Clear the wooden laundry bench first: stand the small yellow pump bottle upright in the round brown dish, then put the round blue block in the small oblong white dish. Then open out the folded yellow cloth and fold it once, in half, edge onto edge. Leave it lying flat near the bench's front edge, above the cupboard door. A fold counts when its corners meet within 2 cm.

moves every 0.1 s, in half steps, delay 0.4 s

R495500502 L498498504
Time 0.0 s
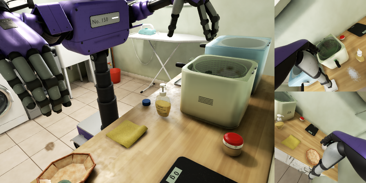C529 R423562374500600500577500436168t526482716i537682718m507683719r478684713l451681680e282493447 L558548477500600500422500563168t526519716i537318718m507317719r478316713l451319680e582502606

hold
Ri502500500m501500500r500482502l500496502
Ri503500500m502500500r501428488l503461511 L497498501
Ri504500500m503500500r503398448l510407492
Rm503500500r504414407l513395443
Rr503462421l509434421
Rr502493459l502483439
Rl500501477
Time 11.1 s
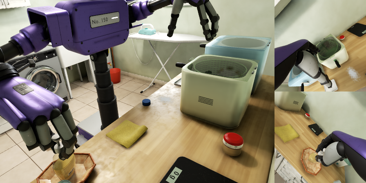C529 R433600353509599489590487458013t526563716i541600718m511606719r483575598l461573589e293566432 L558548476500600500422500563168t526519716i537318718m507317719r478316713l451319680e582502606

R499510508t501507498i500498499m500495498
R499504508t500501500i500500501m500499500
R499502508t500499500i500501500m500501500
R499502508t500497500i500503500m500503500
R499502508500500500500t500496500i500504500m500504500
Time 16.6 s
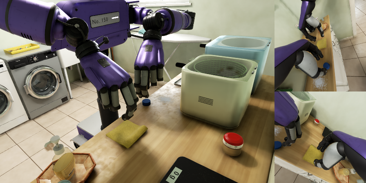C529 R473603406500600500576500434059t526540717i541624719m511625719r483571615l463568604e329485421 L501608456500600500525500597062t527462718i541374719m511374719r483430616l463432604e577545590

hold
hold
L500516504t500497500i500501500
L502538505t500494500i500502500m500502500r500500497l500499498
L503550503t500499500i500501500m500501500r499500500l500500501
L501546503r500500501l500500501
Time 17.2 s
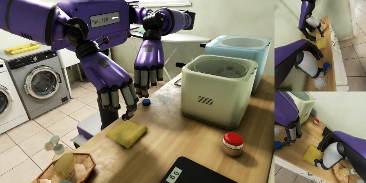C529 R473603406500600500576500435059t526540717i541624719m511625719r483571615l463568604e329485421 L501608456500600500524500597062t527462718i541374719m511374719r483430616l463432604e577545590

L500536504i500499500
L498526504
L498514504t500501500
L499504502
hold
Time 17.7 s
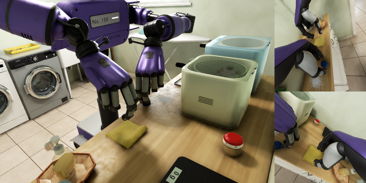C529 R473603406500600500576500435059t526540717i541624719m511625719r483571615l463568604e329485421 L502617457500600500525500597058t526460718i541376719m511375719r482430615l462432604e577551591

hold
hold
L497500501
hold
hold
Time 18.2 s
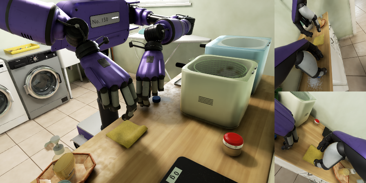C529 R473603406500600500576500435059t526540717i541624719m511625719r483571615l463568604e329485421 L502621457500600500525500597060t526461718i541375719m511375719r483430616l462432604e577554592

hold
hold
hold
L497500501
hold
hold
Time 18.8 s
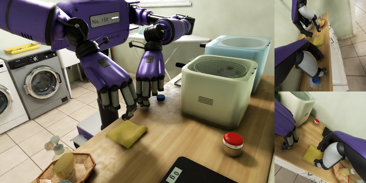C529 R473603406500600500576500435059t526540717i541624719m511625719r483571615l463568604e329485421 L502621457500600500524500597060t526461718i541375719m511375719r483430616l462432604e577554592

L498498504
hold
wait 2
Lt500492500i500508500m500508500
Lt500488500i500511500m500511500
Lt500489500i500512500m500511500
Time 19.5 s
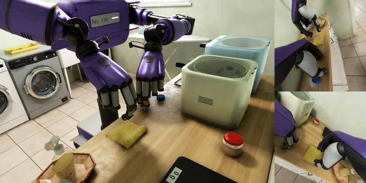C529 R473603406500600500576500435059t526540717i541624719m511625719r483571615l463568604e329485421 L502622457500600500524500597060t526461718i541375719m511375719r483430616l462432604e577554592

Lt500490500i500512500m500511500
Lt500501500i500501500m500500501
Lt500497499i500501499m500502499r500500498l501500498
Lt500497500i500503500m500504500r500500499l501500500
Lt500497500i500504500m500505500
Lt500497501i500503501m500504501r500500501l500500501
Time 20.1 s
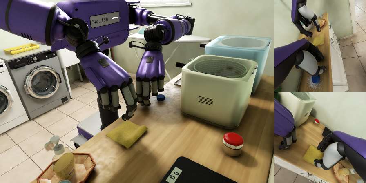C529 R473603406500600500576500435059t526540717i541624719m511625719r483571615l463568604e329485421 L502622457500600500524500597034t526448718i542389719m511388719r483430616l462432604e577554592

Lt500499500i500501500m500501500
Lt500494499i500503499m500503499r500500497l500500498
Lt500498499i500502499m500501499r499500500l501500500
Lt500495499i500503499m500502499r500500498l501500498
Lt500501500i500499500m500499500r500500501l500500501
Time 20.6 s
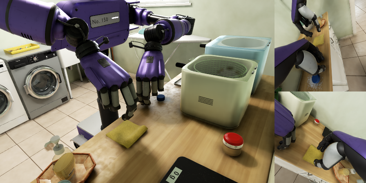C529 R473603406500600500576500435059t526540717i541624719m511625719r483571615l463568604e329485421 L502622457500600500524500597025t527445718i542393720m511393720r483430615l463432604e577554592

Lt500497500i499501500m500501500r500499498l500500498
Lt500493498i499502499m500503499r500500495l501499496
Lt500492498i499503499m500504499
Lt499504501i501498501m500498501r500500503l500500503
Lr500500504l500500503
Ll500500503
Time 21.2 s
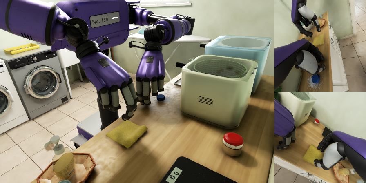C529 R473603406500600500576500435059t526540717i541624719m511625719r483571615l463568604e329485421 L502622457500600500524500597018t527440717i541395719m511395718r483429613l462432602e577554592

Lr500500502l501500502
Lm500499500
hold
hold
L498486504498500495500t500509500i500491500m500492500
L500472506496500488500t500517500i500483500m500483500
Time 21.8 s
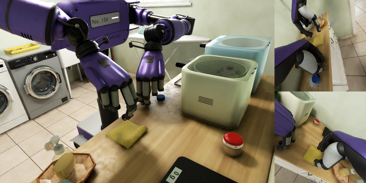C529 R473603406500600500576500435059t526540717i541624719m511625719r483571615l463568604e329485421 L502622457500600500524500597021t526442717i542394719m511394719r483430615l463431604e577554592

L501458509494502482500t500517500i500484500m500484500
L507458514493504480500m500490500
L524472525493504480500
L542488535493504480500e524484531
L552498541494504482500e530492543
L553504539495502485500e529500544
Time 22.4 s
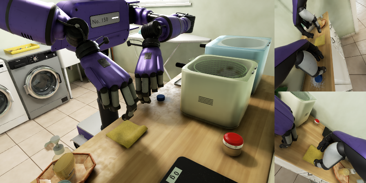C529 R473603406500600500576500435059t526540717i541624719m511625719r483571615l463568604e329485421 L503617458507600496525502597051t526457717i542379719m511379719r483430616l463431605e577549591

L542518530498502488500
L532526517501502492500
L521530507
L510528502503500499500
L504524500
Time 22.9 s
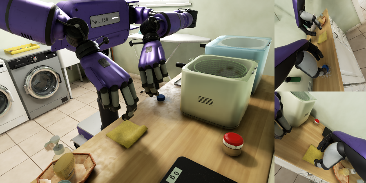C529 R473603406500600500576500435059t526539717i541624719m511625719r483571615l463568604e329485421 L516613466525596487528506596058t526461717i542376719m511376719r483430616l463431605e584544601

L504518500
L503510499
hold
hold
hold
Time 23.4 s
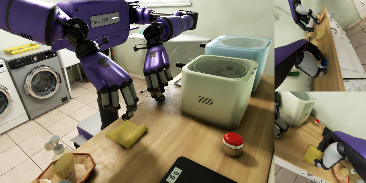C529 R473603406500600500576500435059t526540717i541624719m511625719r483571615l463568604e329485421 L521620467528595487529505596058t526461717i542376719m511376719r483430616l463431605e586548605

Lt501491500i500508500m500508500
Lt501487500i500512500m500512500
Lt500488500i500512500m500512500
Lt500490500i500511500m500511500
Lt500503500i499500500m500505500
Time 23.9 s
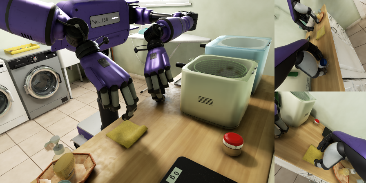C529 R473603406500600500576500435059t526540717i541624719m511625719r483571615l463568604e329485421 L522622467528595487529505596058t526461717i542376719m511376719r483430616l463431605e586549605

Lt500500499i499503499m500500499
Lt501495498i499504498m500500499r500500498l500500498
Lt501489498i499506499m500501499r500500495l501500495
Lt501487498i499507499m500504499r500500495
Lr500500495l501499496
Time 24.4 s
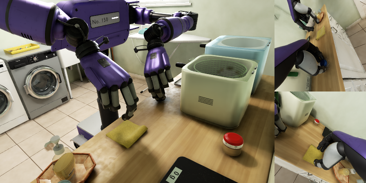C529 R473603406500600500576500435059t526540717i541624719m511625719r483571615l463568604e329485421 L522621467528595487529505596034t526450718i542388720m511391720r483430616l463431605e586549605

Li499508498r500500495l501499496
Lr500499495l501499496
Lr499499495l501499496
Lr499499495l500499496
hold
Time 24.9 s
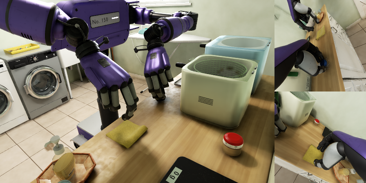C529 R473603406500600500576500435059t526540717i541624719m511625719r483571615l463568604e329485421 L522621467528595487529505596032t526449718i542388720m511392718r483430610l463431600e586549605

L496492505r500499495l500499496
L492478510
L489464517r500498497l500499497
L487458527500502500500
L494464547501506498500r499497499l500499499e518480531
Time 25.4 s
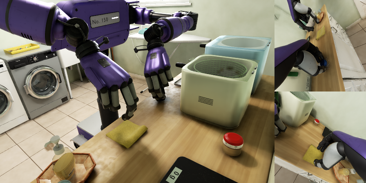C529 R473603406500600500576500435059t526540717i541624719m511625719r483571615l463568604e329485421 L522621467528595487529505596032t525449718i542388720m511392718r483429603l462429593e586549605

L507476572501512498500e532484563
L523486587502514501500t502490497r499497499e539498585
L536494591504514502500e539504596
L549496581504514502500e536498601
L559500572506512502500e531492599
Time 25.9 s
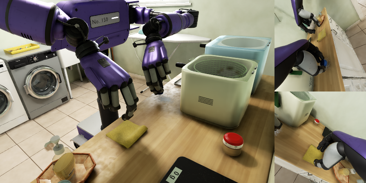C529 R473603406500600500576500435059t526540717i541624719m511625719r483571615l463568604e329485421 L520613473528595485531506595032t525448718i542388720m511393718r483427599l462428589e589544609

L568500565506508500500
L574498556506506500500
L575498550506506502500
L576498546504506502500
L577498545504504500500
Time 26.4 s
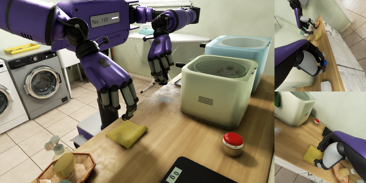C529 R473603406500600500576500435059t526539717i541624719m511625719r483571615l463568604e329485421 L531611495527594480544507590032t526448717i542388720m511393718r482425598l461427589e599542637

L578500543504504500500e502496557
L568508534e502500548
L551520523502500501500e499510523
L529524514
L511512505
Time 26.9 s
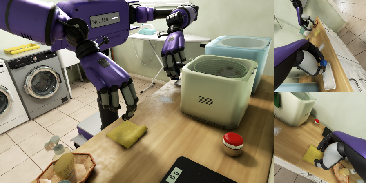C529 R473603406500600500576500435059t526540717i541624719m511625719r483571615l463568604e329485421 L552611509525595479550506586032t526448717i542388720m511393718r482425598l461427589e603541661

hold
hold
L497498501501500498500
L499498502
hold
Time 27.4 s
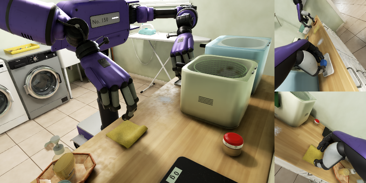C529 R473603406500600500576500435059t526540717i541624719m511625719r483571615l463568604e329485421 L563615514523595479552506585032t526448717i542388720m511393718r482425598l461427589e603542672

L497502503
L498514504
L498524504
L499524502
L498516504
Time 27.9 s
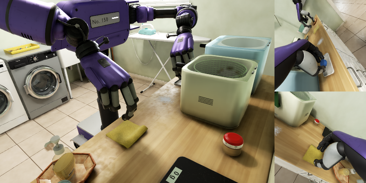C529 R473603406500600500576500435059t526540717i541624719m511625719r483571615l463568604e329485421 L563615514524595480552505586032t526448717i542388720m511393718r482425598l461427589e603542671

hold
hold
hold
Lt502492499i499507498m500501500
L497500501t501497500i500502500
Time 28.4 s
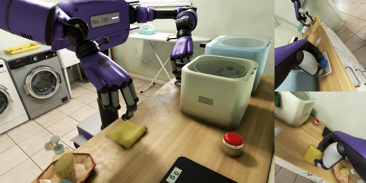C529 R473603406500600500576500435059t526540717i541624719m511625719r483571615l463568604e329485421 L564620515524595480552505586032t526449717i542388720m511393718r482425598l461427589e603545671

Lt500501500i500499500m500499500l500500501
Lt500502499i500497500m500497500l500500501
Lt500503499i500496499m500496500l501500500
Lt500504500i500496500m500495500l501500500
Lt500505501i500495500m500491501r501504505l501503506
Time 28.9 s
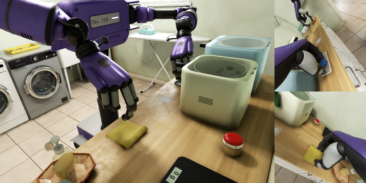C529 R473603406500600500576500435059t526540717i541624719m511625719r483571615l463568604e329485421 L564620515524595480552505586032t526449718i542388720m511393718r482425598l461427589e603545672

Lt500503501i499497500r500502505l501501506
Lr500503511l502503510
Lm500498501r500502509
Lr500500506l500500505
Lm500499500r500500504l500500503
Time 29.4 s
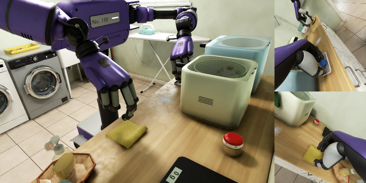C529 R473603406500600500576500435059t526540717i541624719m511625719r483571615l463568604e329485421 L564621515524595480552505586043t526454717i542382720m511387718r482426599l461428591e603545672

Lr500500504l501500503
Lt501500500l501501502
Lr500501503l501501502
L497494503t501503500i500497500m500496500
L491474507
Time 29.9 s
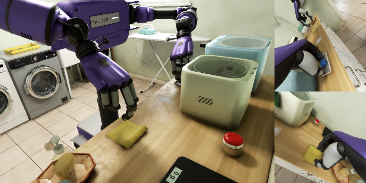C529 R473603406500600500576500435059t526540717i541624719m511625719r483571615l463568604e329485421 L564621515524595480552505586048t526456718i541380720m511381719r483428611l462430601e603545672

L486450514t500503500
L479430524
L474426537e500464511
L469424550
L468426556
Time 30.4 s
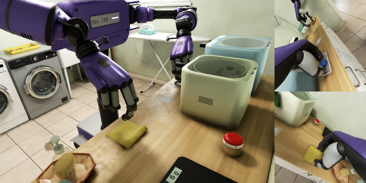C529 R473603406500600500576500435059t526540717i541624719m511625719r483571615l463568604e329485421 L563619515524595480552505586053t526458718i541378720m511378719r483430616l463432605e603544672

L472438551
L478456538
L487476521
hold
hold
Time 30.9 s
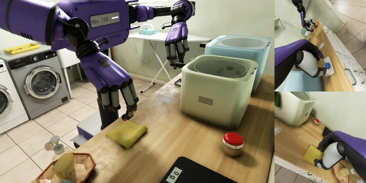C529 R473603406499600500576501435059t526540717i541624719m511625719r483571615l463568604e330485421 L556599526525594478552506585055t526459718i541378720m511377719r483430616l463432605e602534681

hold
R495522502500502500500t500503500i500496500m500496500
R493550501t500504500m500495500
R493566501500502500500i500496500m500495500
R495564502t500503500i500497500m500497500
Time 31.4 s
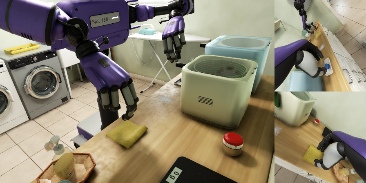C529 R473603406500600500576500435059t526540717i541624719m511625719r483571615l463568604e329485421 L554593531524595479552505585055t526459718i541378720m511377719r483430616l463432605e601532684

R494552504501502498500t500503500
R497538503t501503500m500498500r500500499l500500499
R497518501t500501500m500499500r499500500l501500500
R497504501t500503500i500498500m500498500r500500499l500500499
Rt501510498i499494499m500495498r500500495l500501496
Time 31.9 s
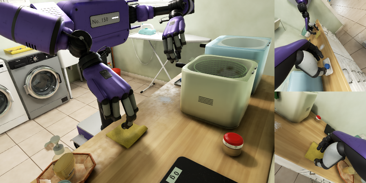C529 R473616406499600500575501433049t526544717i541619719m511619719r483571615l463568604e334489418 L554593531524595480552505586055t526459718i541378720m511377719r483430616l463432605e601531684

Rt500500501i500501500m500501500r500500501l500500501
Rt500497501l501500502
R497500501
R497502501i500501500
R496502500t500499500
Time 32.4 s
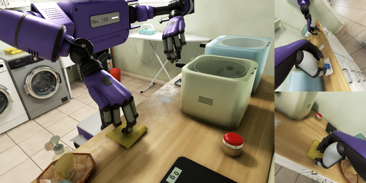C529 R473621406500600501574501433041t527549717i541616719m511616719r483571613l463569603e335492416 L554593531524595480552505586055t526459718i541378720m511377719r483430616l463432605e601531684

R496502500
hold
hold
hold
hold
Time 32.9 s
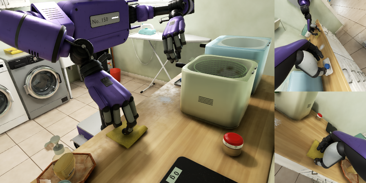C529 R472622406500600501574501433046t526546718i541618719m511618719r483571616l463569605e335492416 L554593531524595480552505586055t526459718i541378720m511377719r483430616l463432605e601531684

R497500501
R497502501
R497504501
hold
Ri501500501
Rm500501501
Ri501501501
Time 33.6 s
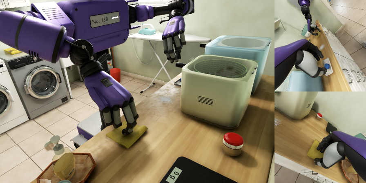C529 R473622406500600500574500433046t526546718i541618719m511618719r483571616l463569605e335493416 L554593531524595480552505586055t526459718i541378720m511377719r483430616l463432605e601531684

hold
R493504501499496502500
R487504501501488503500
R478504500501482503500i500502500
R473504498502476501500m500501500
R474504496501476503500
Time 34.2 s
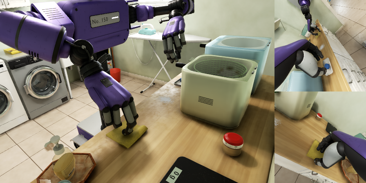C529 R473622406500600500574500433045t526546718i542617720m511618719r483571616l463569605e335493416 L554593531524595480552505586055t526459718i541378720m511377719r483430616l463432605e601531684

R476504495501482503500i500499500
R482504497501490503500i500498500
R487504499501496503500
Rm500499500
Ri499498500
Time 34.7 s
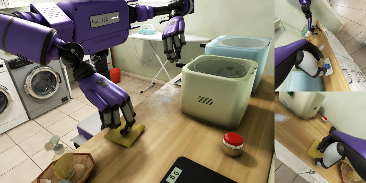C529 R468622405500600499586500449047t526546718i542620720m511619719r483571616l463569605e326495418 L554593531524595480552505586055t526459718i541378720m511377719r483430616l463432605e601532684

Ri499497500
Rt500505500i500493500m500495500
Rm500495500
R493504501t500505500i500493500m500495500
Rt500504500i500495500m500495500
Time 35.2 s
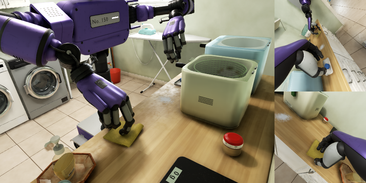C529 R468622405500600500588500452046t526546718i542619720m511618719r483571616l463569605e324495419 L554593531524595480552505586055t526459718i541378720m511377719r483430616l463432605e601531684

Rt499500500i500498500m500499500
Rt500508498i499494498m500496498r500500498l500500498
Rt501517496i498490497m500492497r500500495l500500495
Rt502522494i498488496m499490496r500500495l501501495
Rr500500495l502501496
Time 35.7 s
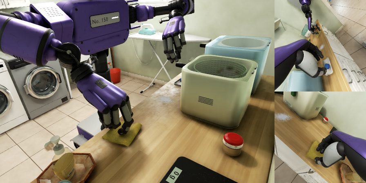C529 R467622405500600500588500452033t527552718i542611720m511611719r483571616l463569605e324495419 L554593531524595480552505586055t526459718i541378720m511377719r483430616l463432605e601531684

Rt500505499i500496500m500497500r500501495l501501496
Rt499495502i501501502m500501502r500501495l501501496
Rt499492503m500502502r500501495l500501496
Rr499501495l500501496
Ri500501501m500500501r499501495l500501496
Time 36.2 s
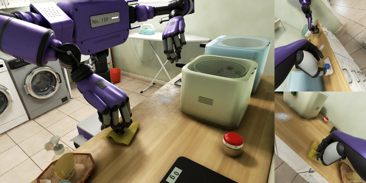C529 R467623405499600500588501452002t528573712i540600716m510601715r483571610l463570599e325495419 L554593531524595480552505586055t526459718i541378720m511377719r483430616l463432605e601531684

Rt501509498i500496499m500495499r499502497
R495502502t502521493i499490497m500489496
Rt503528490i498486495m500486494r500503498l500501499
R496502500l500501498
Rt502521492i497488496m499491497r500502497
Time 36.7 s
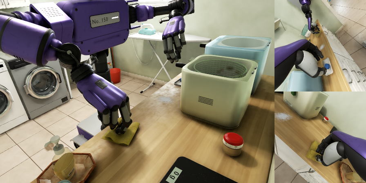C529 R467623405499600500588501452010t527565715i540599718m510603718r483572602l462572592e325494419 L554593531524595480552505586055t526459718i541378720m511377719r483430616l463432605e601531684

Rt502521492i497487496
R496504500t502522491i498486495m499490496
Rt502523491i498485495m500490496l500501499
Rr499501499
R495502502t502524491m500490496
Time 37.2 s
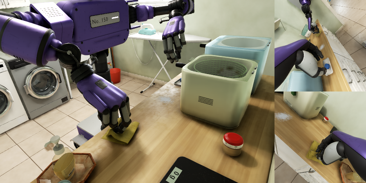C529 R467623405499600500588501452000t528574713i540596717m510595716r483575599l462573590e325495419 L554593531524595480552505586055t526459718i541378720m511377719r483430616l463432605e601531684

Rt502525490i497485495
R495504502m499489495
Rt502526490i497484495
Ri497484494
Rt502527489m499489495
R495504502i496483494m499488495
hold
Rt502528489
Rm500489494
R499496502500500500500t502529488i496483493
R500484500m500488494
R502472496t502529488i496482493
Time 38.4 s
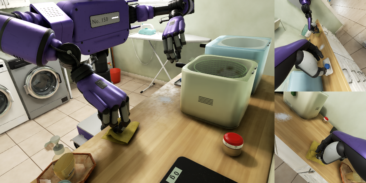C529 R467622405500600500588500452000t529573715i541594719m510591717r482575598l461574589e325495419 L554593531524595480552505586055t526459718i541378720m511377719r483430616l463432605e601531684

R513456490501500503500
R527446483
R554446468501500503500
R573456459500500504500
R584470454501500503500
R586486453499502502500
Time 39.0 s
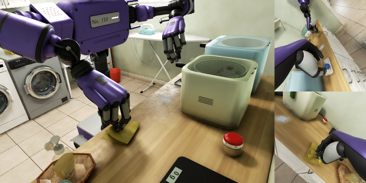C529 R469617404499600501588501452000t529573715i541595719m511592717r482575598l461574589e326490420 L554593531524595480552505586055t526459718i541378720m511377719r483430616l463432605e601531684

R584506452498502499500
R582522454499502497500
R572540456
R560548464496502494500
R538548477
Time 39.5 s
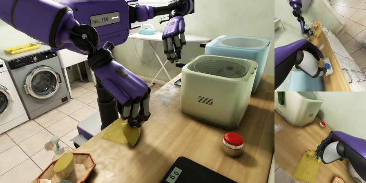C529 R488608393493600504588508452000t529573715i541595719m511592717r482575598l461574589e352476420 L554593531524595480551505586055t526459718i541378720m511377719r483430616l463432605e601531684

R521538485
R505520493
hold
R496498500
hold
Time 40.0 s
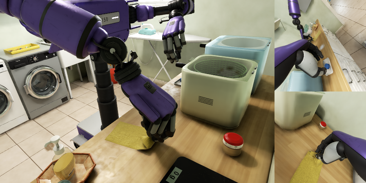C529 R507618384490599506587512453000t529573715i541595719m511592717r482575598l461574589e375483416 L554593531524595480551505586055t526459718i541378720m511377719r483430616l463432605e601531684

hold
hold
R495500502
R495502502
hold
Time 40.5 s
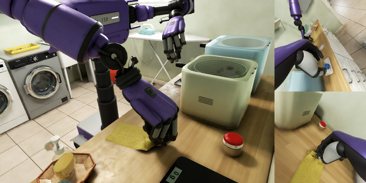C529 R508621382493600504587508452000t529573715i541595719m511592717r482575598l461574589e376483416 L554593531524595480552505586055t526459718i541378720m511377719r483430616l463432605e601531684

hold
hold
hold
Rt501525490i497485494m499491495r500500501l501499501
Rt499505497i499500498m500505499r500499503l501499502
